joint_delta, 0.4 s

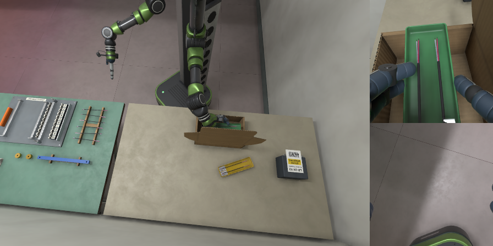R joints 17 -14 91 55 -62 63, 458 -238 -21, 44 -2 -90, -32 -94 -14, 126, tips 0 -75 146, 12 74 147, -12 74 147. L joints 50 -15 106 141 49 -20, 194 606 107, -56 55 -61, 77 62 -15, 45, tips 0 33 145, 12 -25 145, -12 -35 147. Torso joints 696. Base. Camera 547 710 995, -22 -28 -94, -77 64 -1

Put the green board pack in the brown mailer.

L499509424458450562485t500494499i500500500m500512498 B500500500
